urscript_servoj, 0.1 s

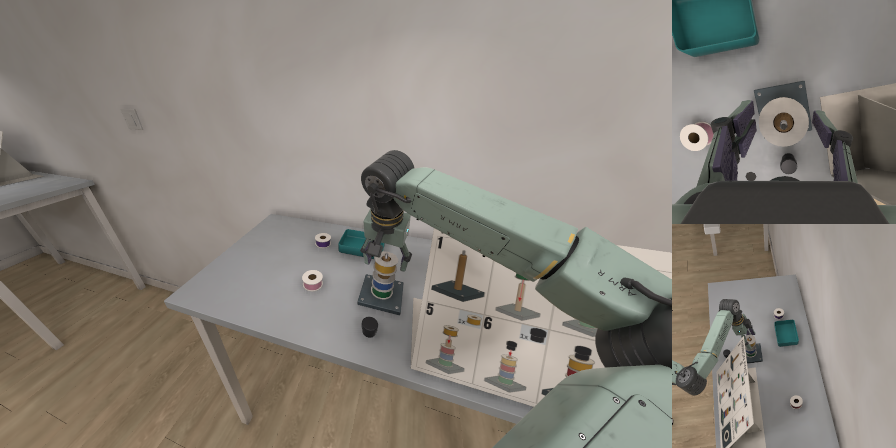R joints 61 109 -70 112 -81 96 -107, 706 -27 123, 29 -10 -95, -32 -95 0, 74. Torso joints 549. Base. Camera 245 16 483, 85 15 -50, 18 -98 0
servoj([1.0726, 1.9048, -1.2143, 1.9577, -1.4200, 1.6677, -1.8749])
rq_move(98)
set_torso([0.549])
set_base([0.000, 0.000, 0.0000])

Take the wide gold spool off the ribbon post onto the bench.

servoj([1.0736, 1.9038, -1.2130, 1.9592, -1.4200, 1.6668, -1.8797])
